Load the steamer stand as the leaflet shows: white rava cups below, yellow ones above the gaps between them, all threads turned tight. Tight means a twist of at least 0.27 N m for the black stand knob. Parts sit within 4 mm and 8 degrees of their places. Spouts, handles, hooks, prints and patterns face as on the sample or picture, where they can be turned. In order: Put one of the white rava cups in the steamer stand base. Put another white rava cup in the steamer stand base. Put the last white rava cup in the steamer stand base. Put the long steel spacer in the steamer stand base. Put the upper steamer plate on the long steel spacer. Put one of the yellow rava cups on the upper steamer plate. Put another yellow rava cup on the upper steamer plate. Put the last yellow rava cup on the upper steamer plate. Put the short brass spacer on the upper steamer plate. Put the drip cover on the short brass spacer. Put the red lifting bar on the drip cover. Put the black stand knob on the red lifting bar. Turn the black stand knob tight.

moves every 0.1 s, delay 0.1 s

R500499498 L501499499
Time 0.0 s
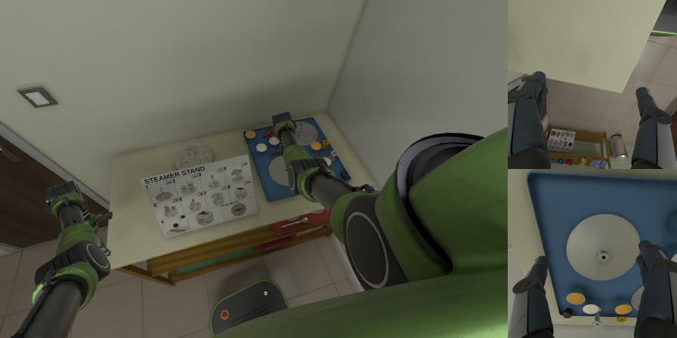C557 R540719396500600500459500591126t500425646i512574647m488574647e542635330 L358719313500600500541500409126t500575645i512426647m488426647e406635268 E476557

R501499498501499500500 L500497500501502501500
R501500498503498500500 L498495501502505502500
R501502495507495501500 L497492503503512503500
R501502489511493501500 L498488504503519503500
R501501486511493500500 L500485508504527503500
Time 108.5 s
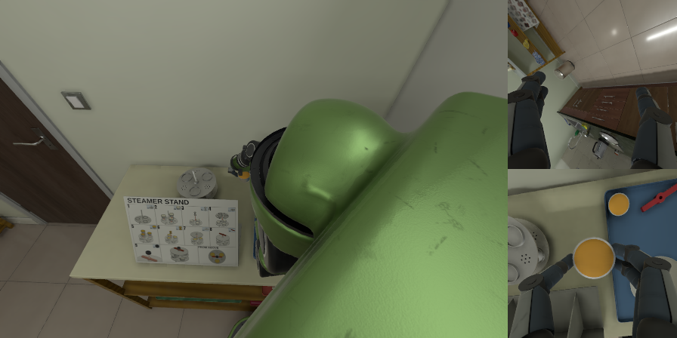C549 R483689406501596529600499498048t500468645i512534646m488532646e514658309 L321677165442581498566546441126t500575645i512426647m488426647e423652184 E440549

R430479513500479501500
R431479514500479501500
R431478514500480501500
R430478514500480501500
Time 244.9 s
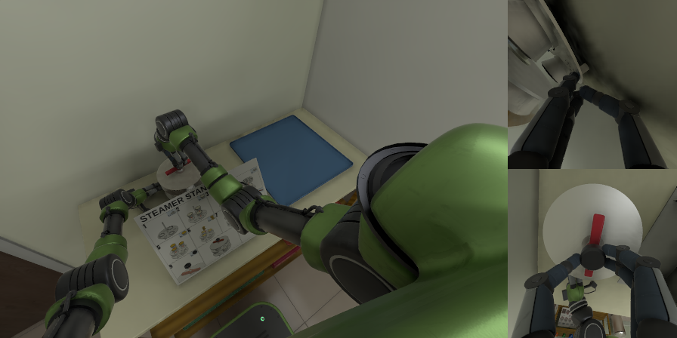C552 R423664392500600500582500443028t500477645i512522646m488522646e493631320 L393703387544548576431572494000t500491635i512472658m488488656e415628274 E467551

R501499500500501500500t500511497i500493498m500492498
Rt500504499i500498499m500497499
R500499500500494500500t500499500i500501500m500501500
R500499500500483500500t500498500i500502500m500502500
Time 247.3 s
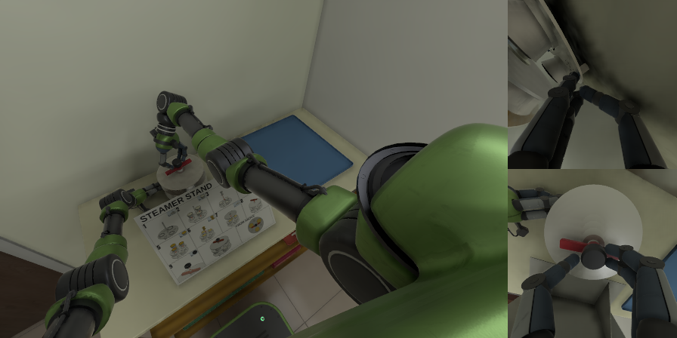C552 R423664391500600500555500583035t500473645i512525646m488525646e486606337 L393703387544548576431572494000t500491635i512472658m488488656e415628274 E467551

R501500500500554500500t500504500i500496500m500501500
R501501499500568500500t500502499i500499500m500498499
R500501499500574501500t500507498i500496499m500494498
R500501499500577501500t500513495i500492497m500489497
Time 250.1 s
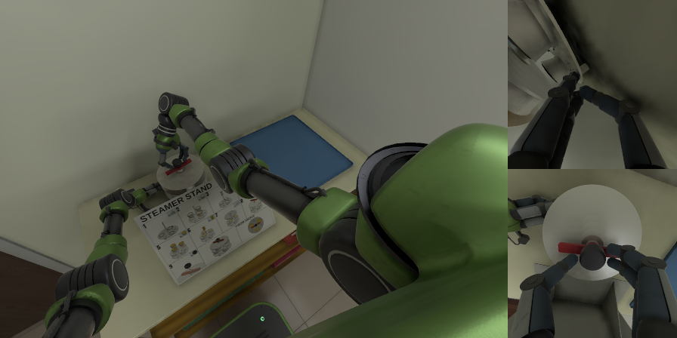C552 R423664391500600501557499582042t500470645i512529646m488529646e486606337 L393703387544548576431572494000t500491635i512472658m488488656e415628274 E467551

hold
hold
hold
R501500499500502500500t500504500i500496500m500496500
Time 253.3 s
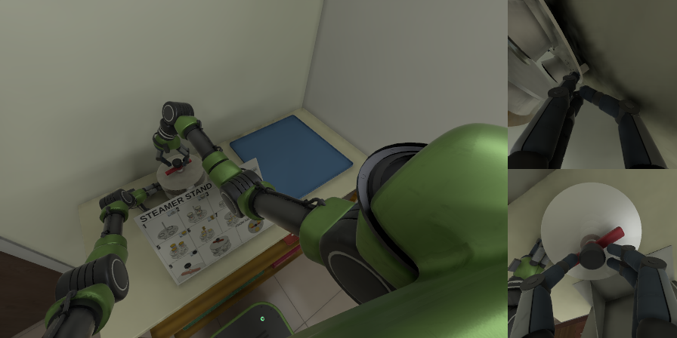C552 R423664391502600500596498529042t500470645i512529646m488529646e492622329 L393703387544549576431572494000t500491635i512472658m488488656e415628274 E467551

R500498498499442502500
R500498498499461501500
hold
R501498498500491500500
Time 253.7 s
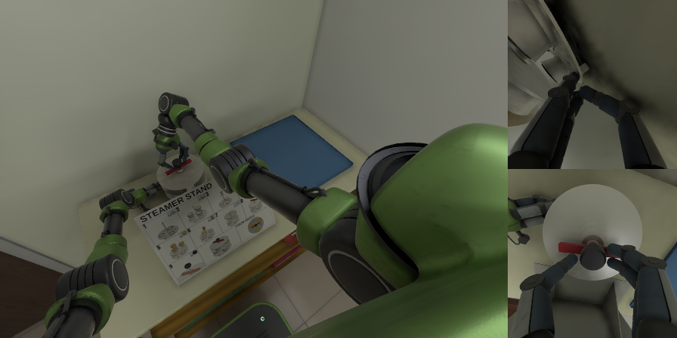C552 R423664391500600500554500584043t500470645i512529646m488529646e485604338 L393704387544548576431572494000t500491635i512472658m488488656e415628274 E467551

hold
hold
R501500499
hold
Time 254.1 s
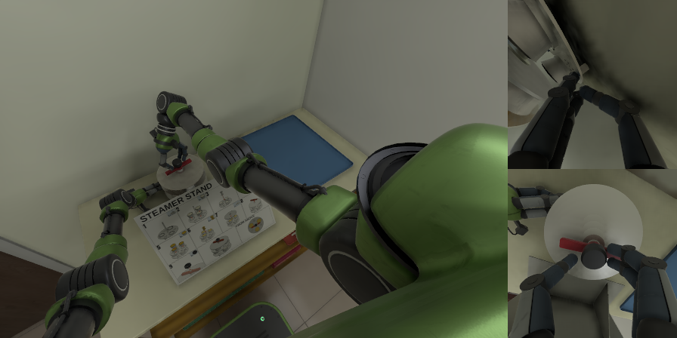C552 R423664391500600500550500587043t500470645i512529646m488529646e485603338 L393703387544548576431572494000t500491635i512472658m488488656e415628274 E467551

hold
R501500499500501500500t500504500i500496500m500497500
R501500499500504500500t500505500m500496500
R501500499500510500500t500505500i500496500m500496500
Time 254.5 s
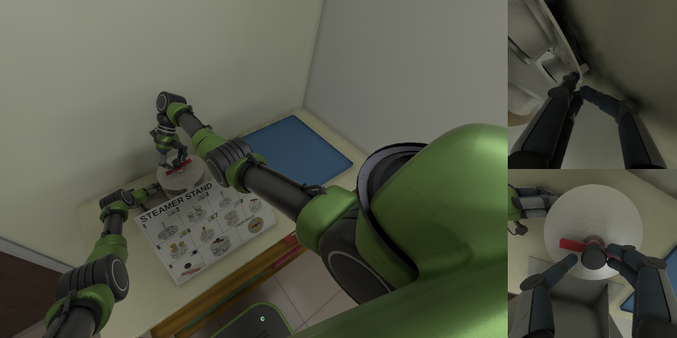C552 R423664391500600500550500586041t500470645i512529646m488528646e485603338 L393704387544548576431572494000t500491635i512472658m488488656e415628274 E467551

R501499500500518500500t500505500i500496500m500496500
R501499500500536500500t500505500i500496500m500496500
R501500500500554500500t500502500i500501500m500496500
R501500499500568501500t500499500m500499500
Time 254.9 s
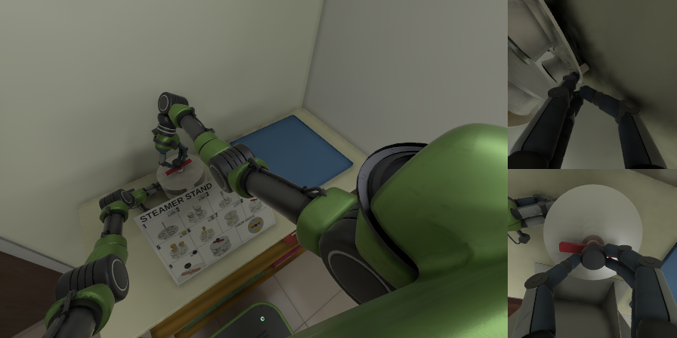C552 R423664391501600501570499572031t500476646i512524646m488524646e489613334 L393704387544548576431572494000t500491635i512472658m488488656e415628274 E467551

R501501499500574501500t500506498i500496499m500497499
R500501499500577501500t500513496i500491498m500493498
R500500500500576501500t500517494i500488497m500490497
R500500501501568502500
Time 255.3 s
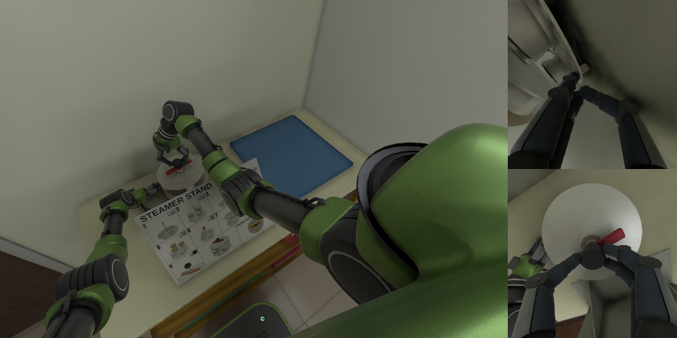C552 R423664391502600500600498502028t500477645i512522646m488521646e493627325 L393703387544548576431572494000t500491635i512472658m488488656e415628274 E467551

R500499501501557502500
R500499501501538501500i500490497
R500499500501521501500
R501499500t500513496i500491498m500493498
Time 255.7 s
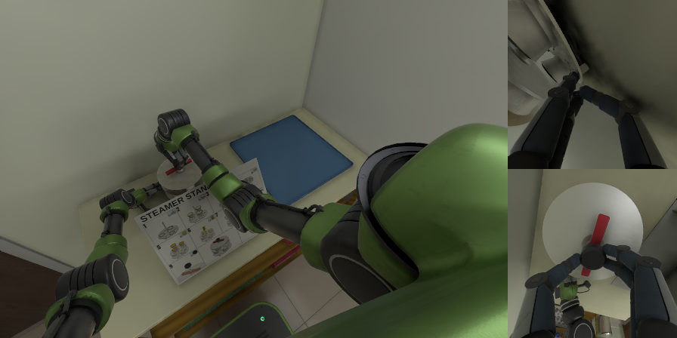C552 R423665392500600500585500447027t500477645i512522646m488521646e494631320 L393703387544548576431572494000t500491635i512472658m488488656e415628274 E467551

Rt500510497i500493498m500495498
R501499500500501500500
Rt500512496i500492498m500493498
Rt500513496i500490498m500492498
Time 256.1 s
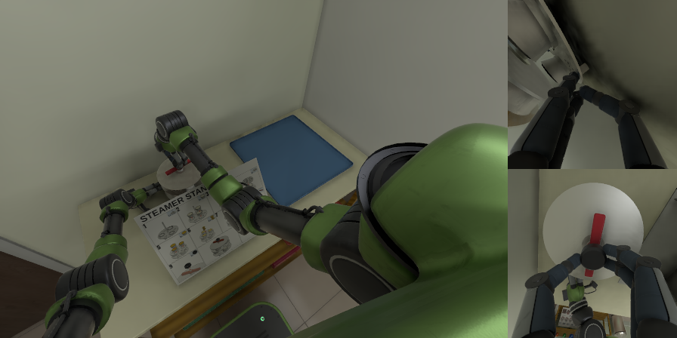C552 R423665392500600500582500443028t500477645i512523646m488521646e493631319 L393704387544548576431572494000t500491635i512472658m488488656e415628274 E467551

Rt500508498i500494499m500495499
R501499500500501500500t500503500i500498500m500499500
Rt500499500i500501500m500501500
R501499500500494500500t500498500i500502500m500502500
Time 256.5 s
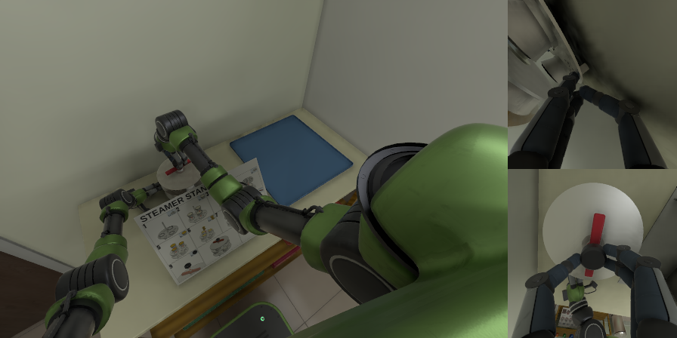C552 R423664392500600500582500442029t500476645i512523646m488522646e493631319 L393704387544548576431572494000t500491635i512472658m488488656e415628274 E467551

R501499500500483500500t500497500i500503500m500503500
R501499500500463500500t500496500i500504500m500504500
R501499499500444500500
R501499499500431500500t500497500m500503500
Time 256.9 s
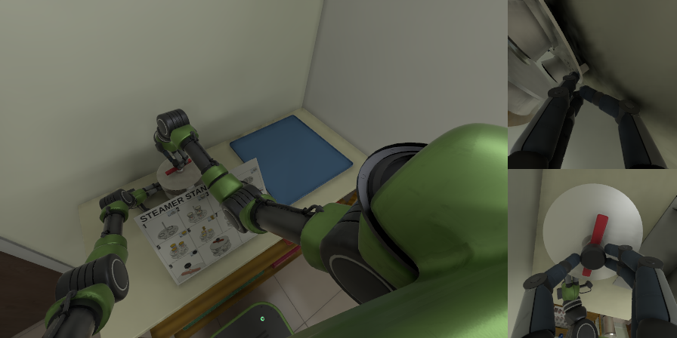C552 R423664392501600500592499462037t500472645i512527646m488526646e494629322 L393703387544548576431572494000t500491635i512472658m488488656e415628274 E467551

R500499499500424501500i500502500m500503500
R500498499499422502500
R499498499499423502500t500499500
R500498499499431502500
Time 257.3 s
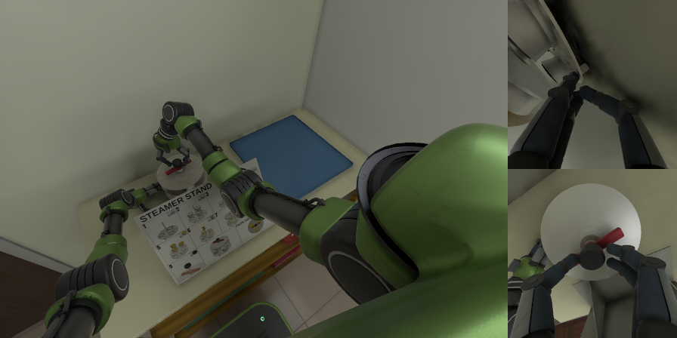C552 R423665391502600501592498540041t500470645i512529646m488529646e490618331 L393704387544549576431572494000t500491635i512472658m488488656e415628274 E467551

R500498498499442502500
R500498497499461501500
hold
R501499498
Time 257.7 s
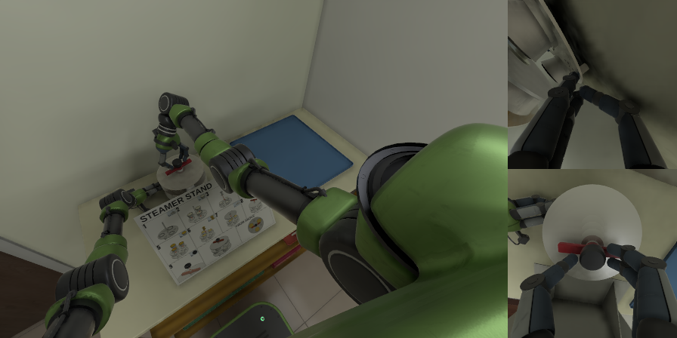C552 R423664391500600500554500584042t500470645i512529646m488529646e485604337 L393704387544549576431572494000t500491635i512472658m488488656e415628274 E467551

R502499499500497500500
hold
hold
R501500499500501500500t500504500i500496500m500497500
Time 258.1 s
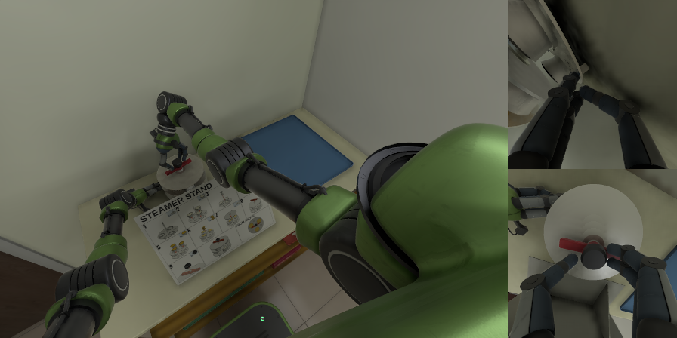C552 R423664391500600500550500587042t500470645i512529646m488529646e485603338 L393704387544548576431572494000t500491635i512472658m488488656e415628274 E467551

R501500499500504500500t500505500m500496500
R501500499500510500500t500505500i500495500
R501499499500518500500t500505500i500496500m500496500
R501499500500536500500t500505500i500496500m500496500
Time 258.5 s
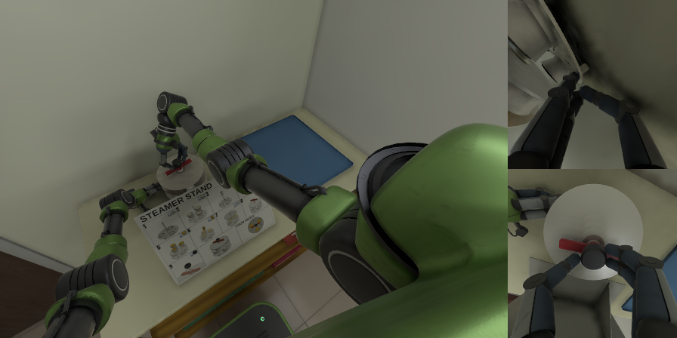C552 R423664391500600500555500583033t500475645i512525646m488525646e486606337 L393704387544548576431572494000t500491635i512472658m488488656e415628274 E467551

R500500500500554500500t500501500i500499500
R500501500500568500500m500501500
R500501500500574501500t500507498i500496499m500497500
R500501499500577501500t500514496i500492498m500493498
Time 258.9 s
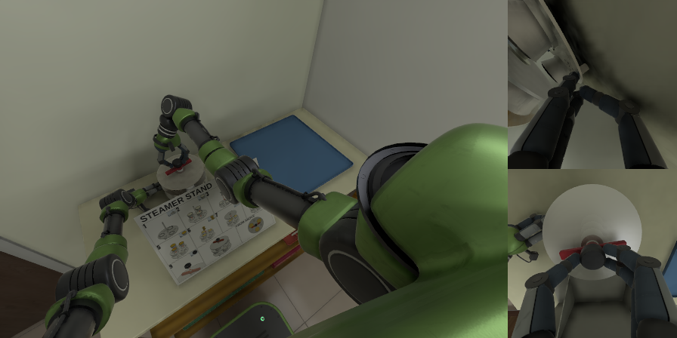C552 R423664391501600500591498542032t500475646i512523646m488524646e492621329 L393703387544548576431572494000t500491635i512472658m488488656e415628274 E467551

R500501500500576501500t500517494i500489497m500489497
R500500500501569501500i500489497
R500500500501557501500i500488496
R501500500501538501500
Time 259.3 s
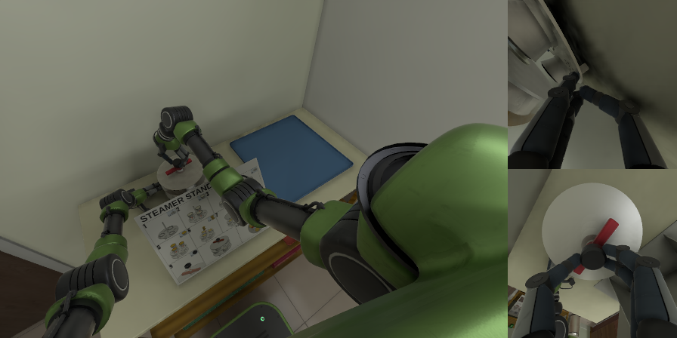C552 R423665392501600499596498473028t500477645i512522646m488522646e494628323 L393704387544548576431572494000t500491635i512472658m488488656e415628274 E467551

R501500500501521501500
hold
hold
hold
